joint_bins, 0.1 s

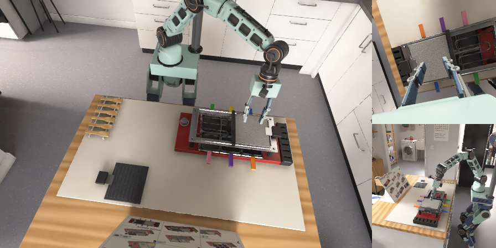R joints -39 33 17 74 -23 66 60, 469 432 180, 25 0 -97, 1 -100 0, 54. Torso joints 354. Base. Camera 1040 193 892, -57 -4 -82, -13 99 4

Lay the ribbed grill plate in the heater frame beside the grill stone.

133 125 128 133 129 125 124 99 128 128 128 128
